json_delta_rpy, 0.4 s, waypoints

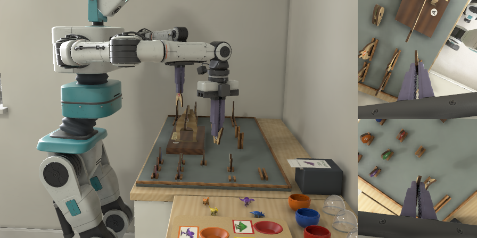R 549 -276 141, 0 0 -100, 81 58 0, 5. L 341 339 186, 0 1 -100, -78 -62 0, 5. Base. Camera 613 -1636 466, -13 97 -20, 99 14 1

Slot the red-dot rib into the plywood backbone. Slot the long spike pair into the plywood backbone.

{"right": {"position": {"x": -46.0, "y": 69.4, "z": 28.1}, "rotation": {"roll": 0.3, "pitch": 0.5, "yaw": 24.3}, "grip": 0.00}, "left": {"position": {"x": 27.9, "y": -66.1, "z": 28.8}, "rotation": {"roll": -0.7, "pitch": 0.2, "yaw": 26.1}, "grip": 0.00}, "base": {"forward": 0.0, "left": 0.1, "turn_left": 0.0}}
